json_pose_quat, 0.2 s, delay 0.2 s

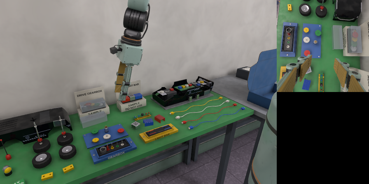R 642 356 995, 13 23 -97, 99 -12 10, 72. Camera -132 631 1362, 82 -40 -41, -45 -89 -4
{"arm": {"position": [0.642, 0.356, 0.995], "rotation": [0.044, -0.739, -0.661, -0.125], "gripper": 0.072}}

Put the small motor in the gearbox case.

{"arm": {"position": [0.629, 0.436, 0.937], "rotation": [0.133, -0.700, -0.687, -0.142], "gripper": 0.050}}
